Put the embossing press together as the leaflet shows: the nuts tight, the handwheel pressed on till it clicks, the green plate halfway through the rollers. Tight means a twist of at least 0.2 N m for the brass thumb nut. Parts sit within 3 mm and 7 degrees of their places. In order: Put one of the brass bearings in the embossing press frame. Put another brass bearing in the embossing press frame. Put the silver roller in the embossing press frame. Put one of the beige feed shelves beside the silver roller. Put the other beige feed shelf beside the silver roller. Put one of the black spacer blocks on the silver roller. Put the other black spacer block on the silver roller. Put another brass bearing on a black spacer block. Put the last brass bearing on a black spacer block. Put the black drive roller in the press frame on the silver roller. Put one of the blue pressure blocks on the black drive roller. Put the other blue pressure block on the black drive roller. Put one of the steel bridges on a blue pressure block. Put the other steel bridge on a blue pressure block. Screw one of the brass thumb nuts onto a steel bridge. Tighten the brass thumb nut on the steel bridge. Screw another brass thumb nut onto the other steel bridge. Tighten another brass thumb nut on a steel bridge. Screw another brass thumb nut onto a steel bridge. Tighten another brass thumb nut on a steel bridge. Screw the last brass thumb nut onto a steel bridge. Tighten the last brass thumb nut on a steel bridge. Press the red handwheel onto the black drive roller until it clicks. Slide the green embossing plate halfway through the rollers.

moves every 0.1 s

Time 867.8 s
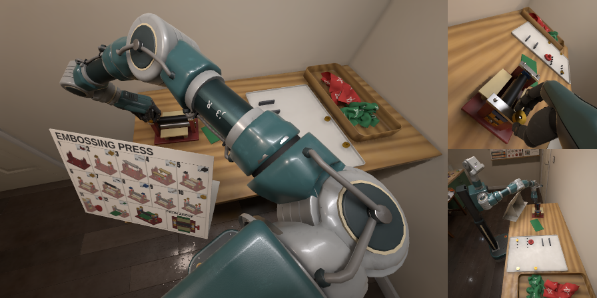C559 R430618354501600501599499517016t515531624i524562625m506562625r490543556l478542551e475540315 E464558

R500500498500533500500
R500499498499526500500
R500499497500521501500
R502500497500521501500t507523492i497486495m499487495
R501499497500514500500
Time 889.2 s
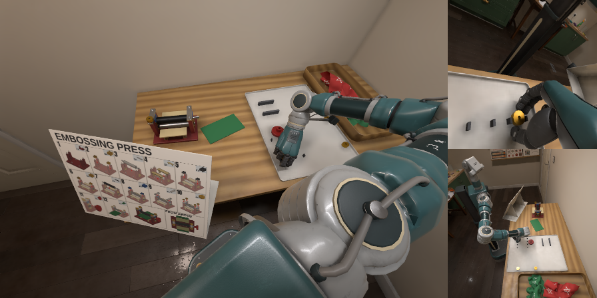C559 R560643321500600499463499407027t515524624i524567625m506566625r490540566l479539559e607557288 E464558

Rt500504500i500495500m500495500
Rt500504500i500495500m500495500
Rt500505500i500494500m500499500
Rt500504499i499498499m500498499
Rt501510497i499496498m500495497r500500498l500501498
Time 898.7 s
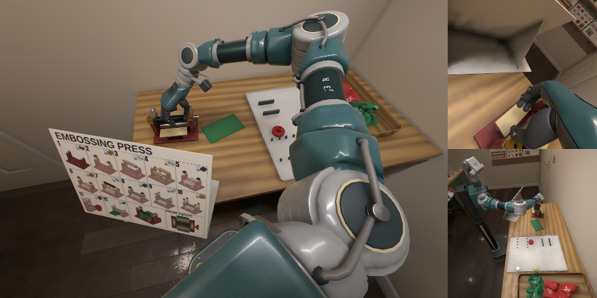C559 R458618351501600500414501448033t516525623i524573625m506573625r490540566l479539559e548545336 E464558

R498500513t493494500
R504500513t495493501
R508500510t498491501e501501500
R512500506t501493501e505498499
R513500501t503494501e509499498
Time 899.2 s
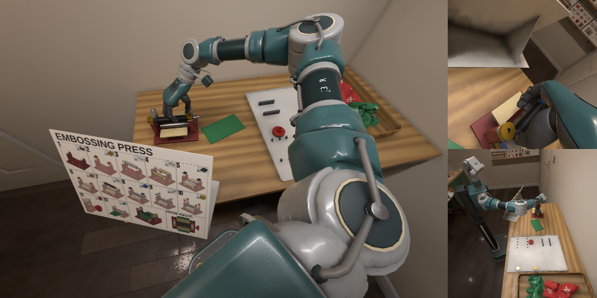C559 R460618357501600500415501448039t508520624i524573625m506573625r490540566l479539559e547546335 E464558

R512500496t505495501
R509499491t505498500
R506499488t506501500
R502499487t504503500
R497499487t503505500
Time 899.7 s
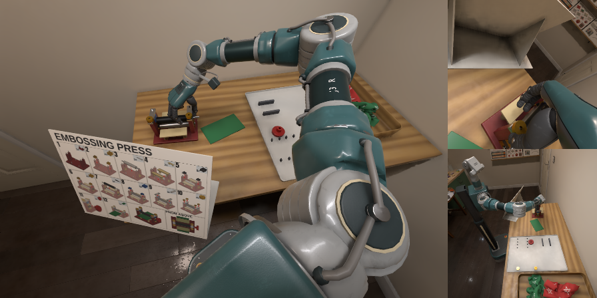C559 R464618353501600500415501448044t515514625i524573625m506573625r490540566l479539559e552545334 E464558

R493499488t502505500
R489500492t500506500
R486499496t499507499
R487499502t497505499
R489499506t495505499
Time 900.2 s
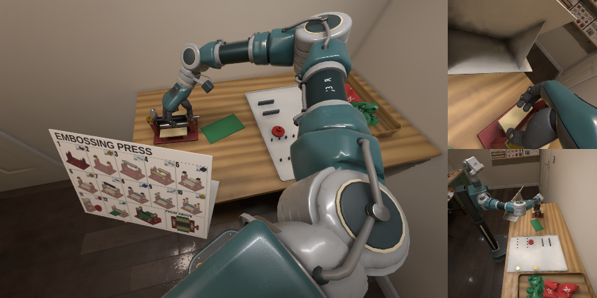C559 R460618351501600500414501448039t522520624i524573625m506573625r490540566l479539559e549545335 E464558

R492500511t492503500
R497500513t491500500e493500501
R503500513t491496500
R509500511t494493501
R513501507t496491501
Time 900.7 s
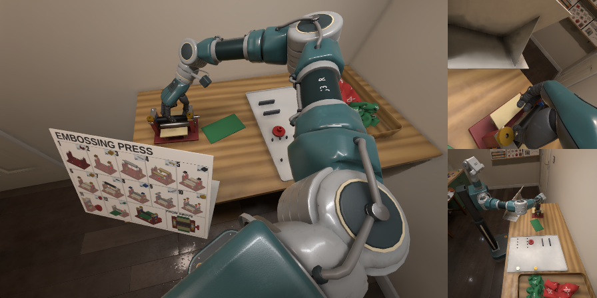C559 R459618356501600500415501448031t512527623i524573625m506573625r490540566l479539559e547545336 E464558

R514501502t499490501
R514500496t503490501
R512500491t505492501
R508500487t508495501
R503500486t508499501
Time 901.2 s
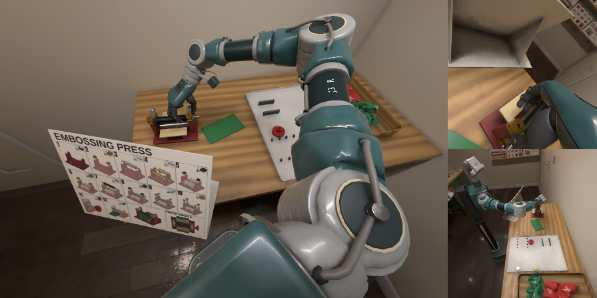C559 R464618354501600500415501448045t512513624i524573625m506573625r490540566l479539559e552546334 E464558

R497499487t506502501
R493500489t503504500
R490500492t501505500e492498502
R488500496t499507499e490497502
R487499502t498506499
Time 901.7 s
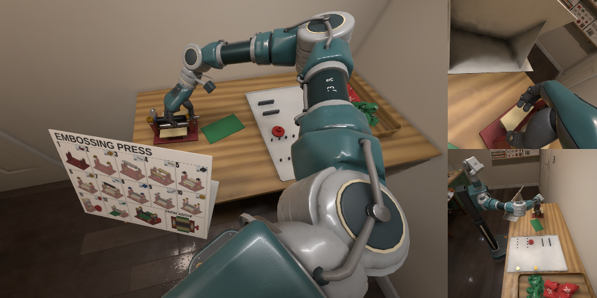C559 R461619350501600500414501448044t520515625i524573625m506573625r490540566l479539559e550545335 E464558

R489499506t495507499
R492498511t492506499
R497499513t489502500
R503500513t489497500
R509501511t492494501
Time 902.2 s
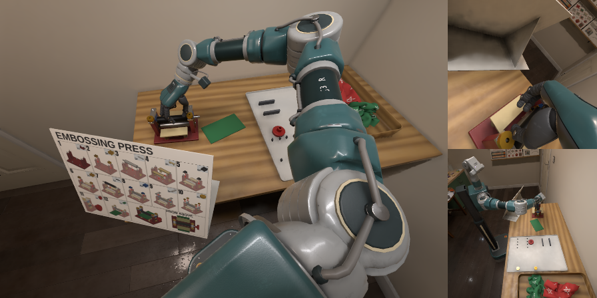C559 R458618355501600500414501448031t515527623i524573625m506573625r490540566l479539559e546546336 E464558

R512501507t495492501
R514500502t499490502
R514500496t502490501
R513500494t505491501
R512500497t508495501
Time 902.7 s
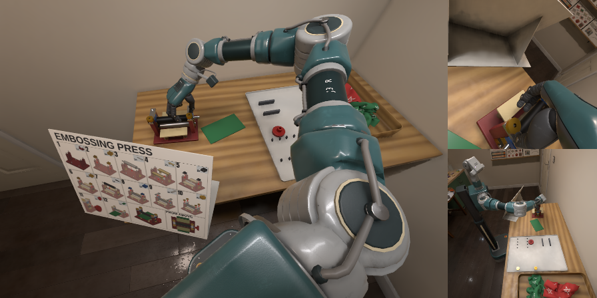C559 R464618356501600501415501448042t508516624i524573625m506573625r490540566l479539559e551546334 E464558

R510499502t508499501
R507499505t504503500e503499499
R504500503t501505500
R502500501t500505499
R501500499t500503500
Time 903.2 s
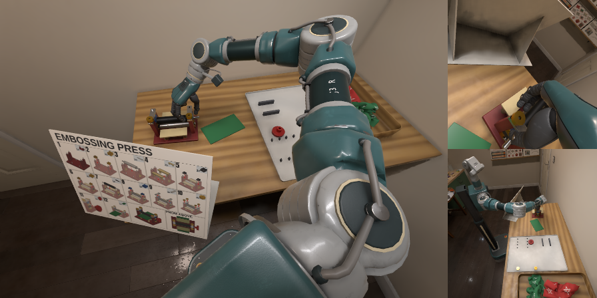C559 R467619358501600500415501448039t515519625i524573625m506573625r490540566l479539559e553546334 E464558

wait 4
R500499498
hold
hold
Rt500502500m500499500
R500500499t500507500i500494500m500493500
Rt500512500i500489500m500488500
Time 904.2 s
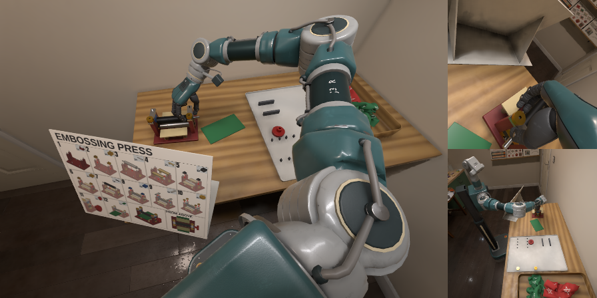C559 R467619358501600500415501448030t515524625i524570625m506569625r490540566l479539559e553546334 E464558

Rt500508500i500489500
R500499498t501512497i499495499m500495498r500500499l500500499
Rt502527489i498490496m499490494r500500497l501500498
Rt505540480i497482493m499483491l501500497
Rt506541478i497480492m499481491r500500497
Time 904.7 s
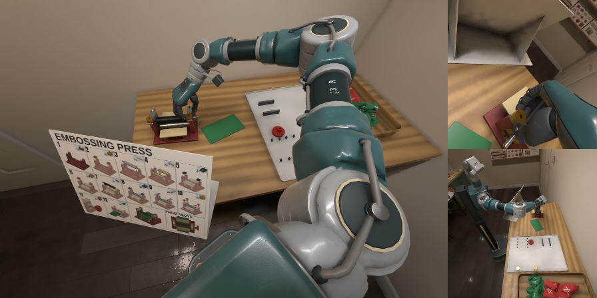C559 R467619358501600500415501448016t515533624i523564625m506563624r490540563l479539557e553546334 E464558

Rt506541478i497478491m499480490r500500497l501500497
Ri498477491r500500497
Rt506539479i498478491m499481491r500500497l500501498
R499499498t505536482i498481493m500484493r500500497l500500498
R499499498500503500500t504530487i497485495m501488495l500500498
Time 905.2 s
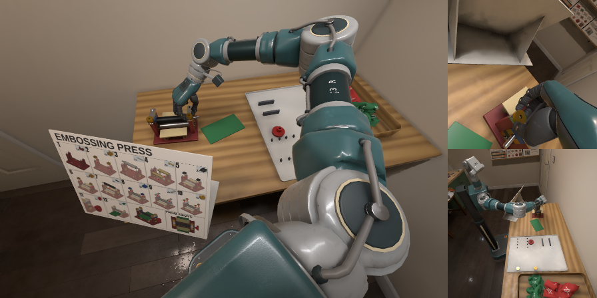C559 R467619358501600500414501448015t515532624i523564625m504561624r491540559l479539553e553546334 E464558

R499499498500518500500t504527489i498485495m502490496r500501498l500501498
R499499498500533500500t503525490i498487496m502491496e522489492
R500499497501540500500t503523491i498488496m501492496l500501499
R500499498501540500500t503521493i498490497m500492497r499501499l500501499
R499499498500536500500e506476494
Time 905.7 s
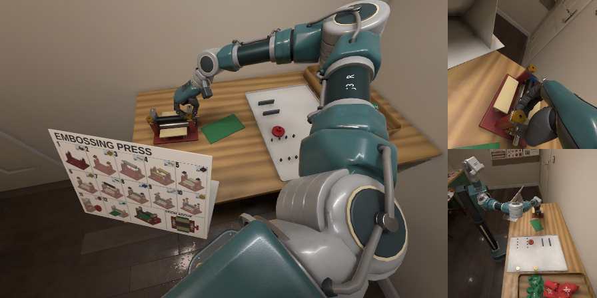C559 R467618358502600500400502504016t514532624i524564625m506562625r490541557l478541551e560540331 E464558

R499499498500531501500t504523491i498488496m499490496r499501499l500501499
R499499498500527500500t504525491r500502499e499484497
R499499498500527500500t505526490i498487496m500490496e502499499
R499499498500529500500t505528488i498486495m500488495e507511500
R499499498501530500500t506528488e506520502
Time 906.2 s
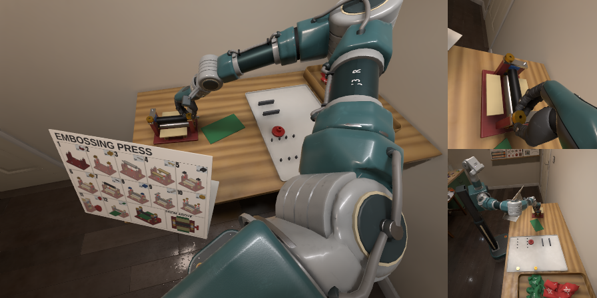C559 R467619357501600499414501552016t512532624i524563625m506562625r490543556l478542551e561535329 E464558

R499498499501524500500t507528489i498487495
R500498499501513500500t508527489
Rm500488495
Rt508526490i498489496m500489495
Rt509525490
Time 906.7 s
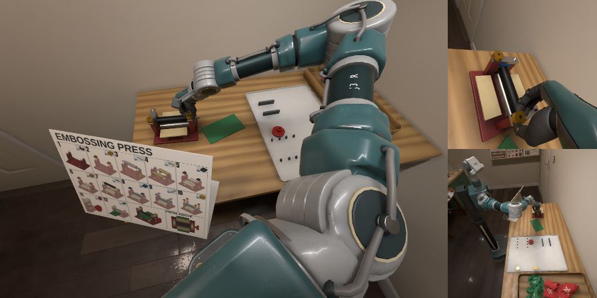C559 R467619357501600500424501565016t512532624i524563625m506563625r490543556l478542551e562539330 E464558

Rt509524491m499490496
Ri497490497
R499498499t508523492
hold
Ri498489496
Rm500491496
hold
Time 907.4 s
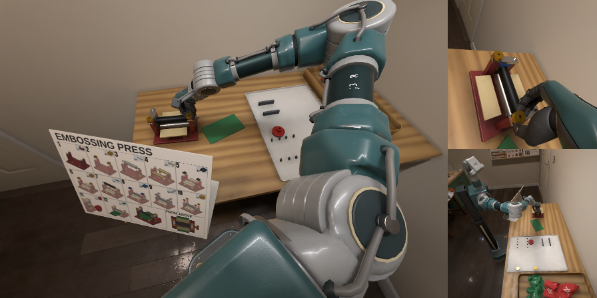C559 R467619357501600500424501565017t513531624i523563625m506562625r490543556l478542551e562539330 E464558

R500498499500503500500t508525491m500491496
R500498499500515500500
R499498499500528500500t508526490i498488496m500490496
R499499499501536500500
R499499499501537500500
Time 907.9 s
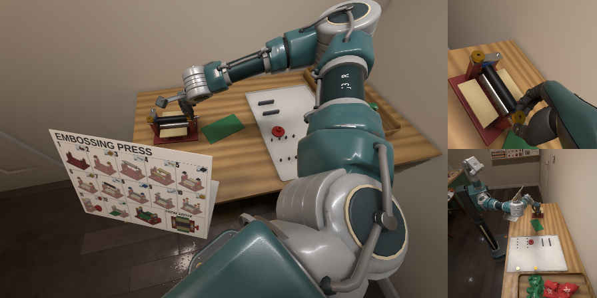C559 R467619357501600500454500589016t512531624i523563625m506563625r490543556l478542551e557540332 E464558

R499498499500538500500
R499498499500535500500t511525490e469498507
R499498499500523499500t513524491i499489496
hold
R499498499500503500500t515523492i498490497m500492497
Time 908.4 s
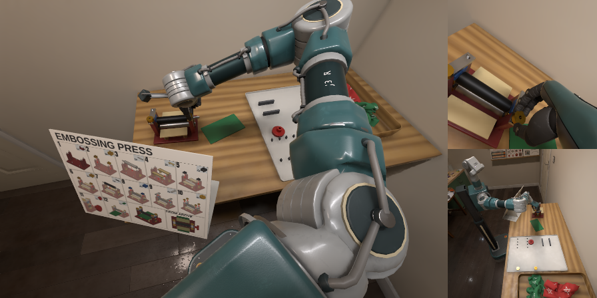C559 R467618357501600500492500600016t515531624i524562625m506562625r490543556l478542551e547540335 E464558

hold
R500499499t507522492m500491496
R500499499500503499500
R499499499500517499500i498491497
R499499499500534500500
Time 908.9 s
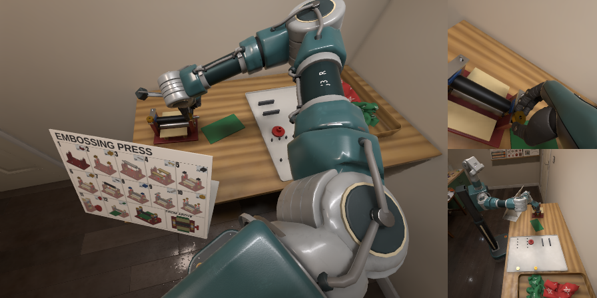C559 R467618357501600500508500600017t516531624i524562625m506564625r490543556l478542551e544540335 E464558

R499499499500543500500e462504504
R500499499500542500500t509523492i497490497m499488495
R500499499500527499500
R502500498500511499500t504522491i498490496m499486493
Rt502521492
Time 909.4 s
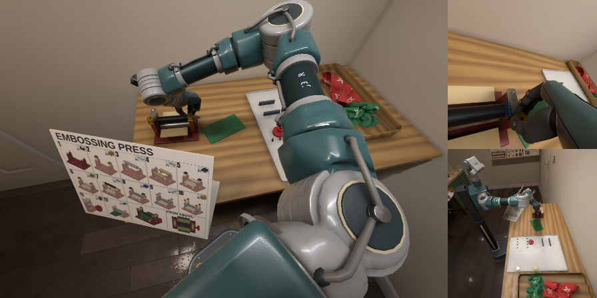C559 R467618358501600500552499585008t525539622i523559624m506564625r490543556l478542551e532542336 E464558

Rt496515494m499485493
Rt495511496i499494498m500489496
Rt498504499i500498500m500496499
Rt500499500i500501500m500501500
R502499496i500501500m500501500
Rt499498500i499501500m500502500
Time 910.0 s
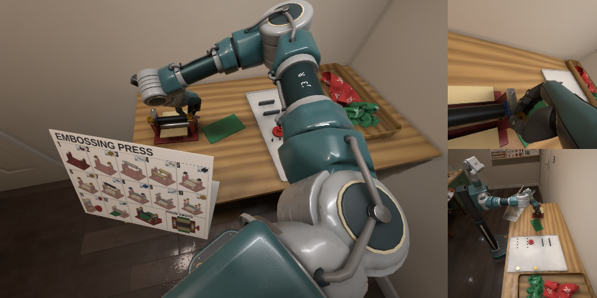C559 R467618357501600500553499585011t527537622i523562624m506565625r490543556l478542551e531542336 E464558

Rt498498500i499501500m500502500
Rt496492501i500505500m500505500r500499501l500499501
Rt491486502i500510500m500506500r500499502
Rt488484501i501511500r500498506l501498505
Rt490490501i501505501r500499504l501499504
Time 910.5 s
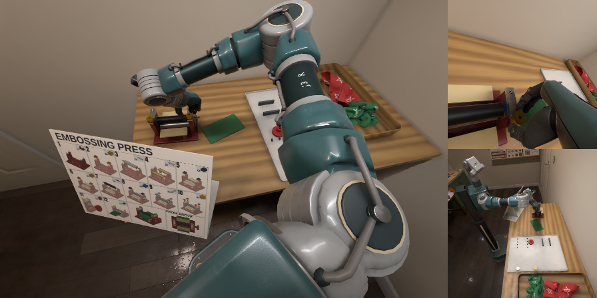C559 R467618357501600500553499585033t519524624i523572625m506572625r490542558l478540553e531542337 E464558

Rt496497501r500499507l501499506
Rt499501500
Ri500499500r500499503l500499503
Rt500501500r500500502
Rl500500501
hold
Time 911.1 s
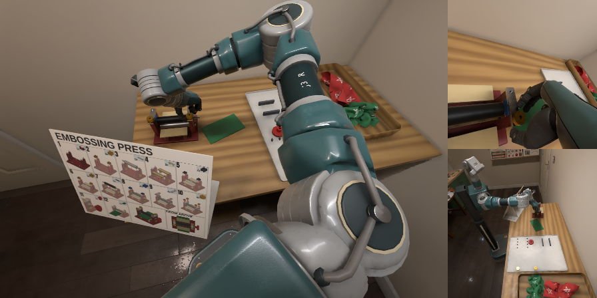C559 R467618357501600500552499585036t515521625i524572626m506572626r490540566l479539559e531542337 E464558

R500499499500497500500
R500499499500481500500e514495499
R500499499500463500500
R501499498500454500500
R501499498500452500500e544498494
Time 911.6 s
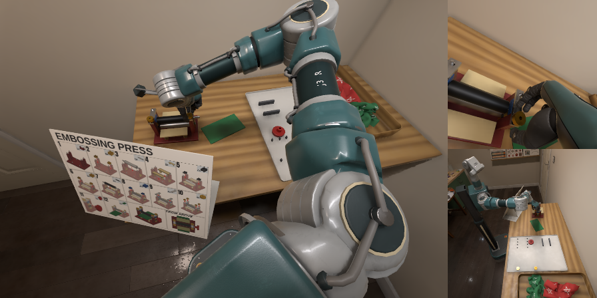C559 R467618357502600500504500600036t515521625i524572626m506572626r490541566l479539559e541540336 E464558

R500499499500451500500
R499499499500451501500
R500499499500452501500e538502489
R500499499500455501500
R499498499500470501500
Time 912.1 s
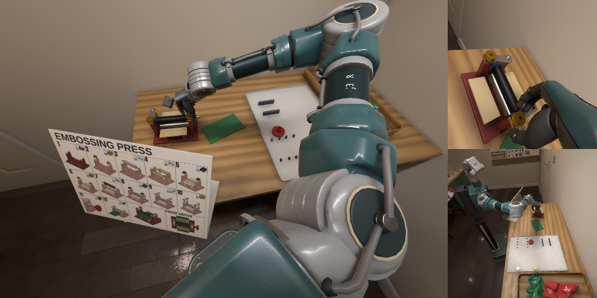C559 R467618357502600500429502570036t515521625i524572626m506572626r490541566l479539559e560540331 E464558

R499499499500487501500
hold
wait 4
R500500498
hold
hold
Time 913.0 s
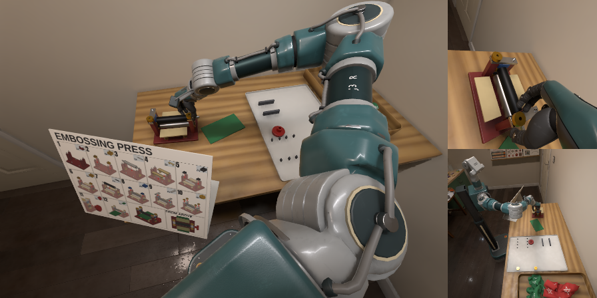C559 R467618357501600500425501567036t515521625i524572626m506572626r490541566l479539559e562540330 E464558

hold
R501501499t500506500i500494500m500495500
Rt500511500i500489500m500489500
Rt501512498i499494499m500494499r500500499l500500499e502507500
R500499499t500501500i500498500m500498500r500499500l501500500
Rt500504499i500496499m500497499
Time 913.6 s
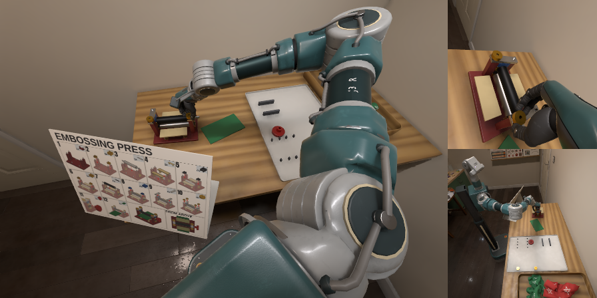C559 R467619357501600499425501567022t515529624i524565626m506565625r490540566l479539559e562542330 E464558

R500499499501500500500t502521493i499487497m500488496r500500498l500500499
R500500499t504538482i497479492m499481491r500500497l500500497
Rt506543476i496477490m499480489r500500497
Rt505540479i496479491m499482491r500500497l501501497
Rt505539480r500500497
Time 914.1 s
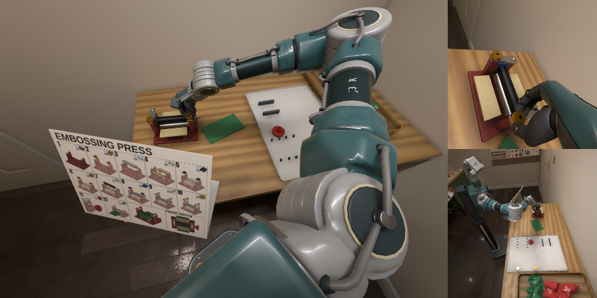C559 R467619358501600500425501567015t515532624i524562625m506562624r490540562l479540556e563542330 E464558

Rt504536483i496481492m498483492r500500497l501501498
Rt503530487i497484494m499486494r500500497l500500498
R499499500500502500500t503523491i498488496m500490496l500500498
R499499500500513500500t502519494i498490497m501492497r500501497l500500498
R499499499500525500500t502516495i498492498m501494498l500501498
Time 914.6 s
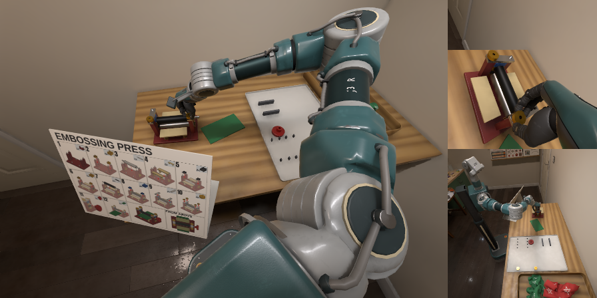C559 R467619358501600500434501575016t514531624i525562625m506562625r491540558l479540552e562542331 E464558

R499500499501532500500t502515496m500494498
R499500499501533500500t504514496i498493498m500494498r499501499
R500499499500533500500t506515496l500501499
R499499498500530499500t508516495r499501499e473498507
R499499498500520499500t510518495i498492497m499493497r500502499
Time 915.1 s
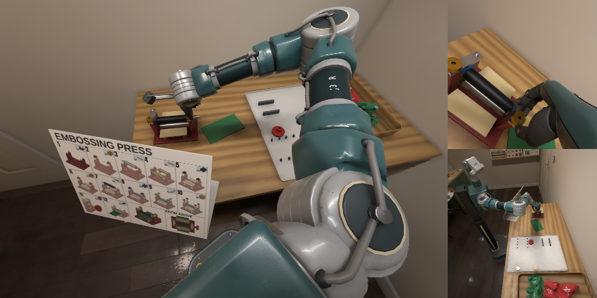C559 R467618358501600500483500598016t509531624i524562625m507562625r490542556l478542551e551543334 E464558

hold
Rt513518495i498491497m499492497
Rt514519494i498490497
R498499498500503500500m500493497
R498499498500518500500t514519494m500494497
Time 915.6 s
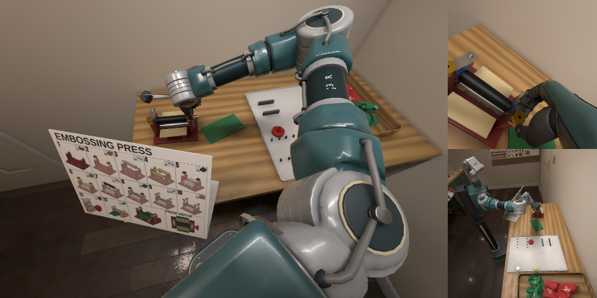C559 R467618358501600500490500599014t509532623i525562625m506560624r490543556l478542551e549543335 E464558

R498499498500533500500t515518494e468500505
R497499498500542500500
R495499498501541500500t515516495i497489496m500498499
R495499499501527500500
R497499499500511500500t512517495m500496499
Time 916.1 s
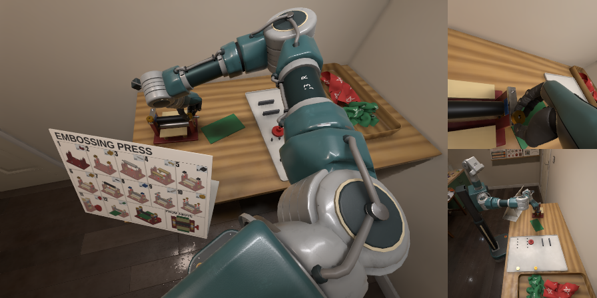C559 R467618357502600501546499589016t512531624i524563625m506561624r490543556l478542551e534545337 E464558

Rt514522492i497487495m500492497
Rt514524491i497486495m500491497
Rt511518494i498489496m500494497
Rt504506499i499496499m500498500
R497499500t500499500i500501500m500501500
Rt500498500i500501500m500502500
Rt501498500i500502500m500502500
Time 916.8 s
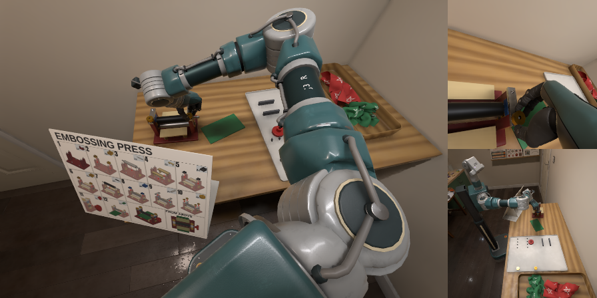C559 R467618358502600500546499589019t510529624i524564626m505563625r490543556l478542551e533545337 E464558

Rt502499500i500503500m500502500
Rt502496500i500506500m500505500r500499501l500499501
Rt503489500i500511500m501512500r500499502
R500499498t503486500i500513500m501515500r500498506l501498505
Rt502490500i500509500m501510500r500499504l500499504
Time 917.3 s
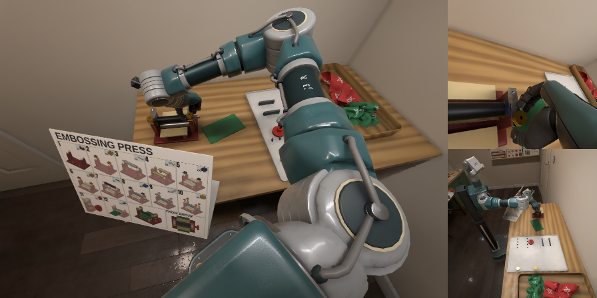C559 R467618358501600500546499589042t514518624i524575626m506575625r490541558l478541553e533544337 E464558

Rt501496500l501499506
Rr500498503
Rr500498503l501499503
Rr500499503
R502498499500501500500l500500501
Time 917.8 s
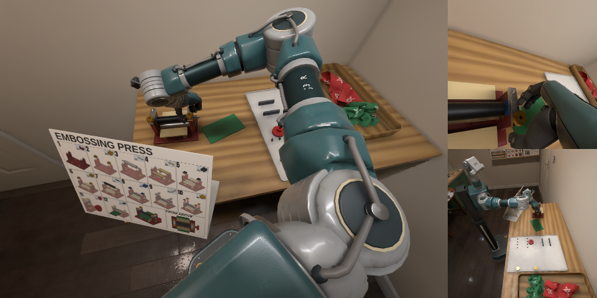C559 R467618357501600500546499589050t515514624i524579626m507579625r490539564l479539559e533544337 E464558

R512491500500504500500
R525485501500508500500r500501501e520492498
R543489502500514500500r500501501e533493496
R558499504500519500500r500501501
R566505506500524500500
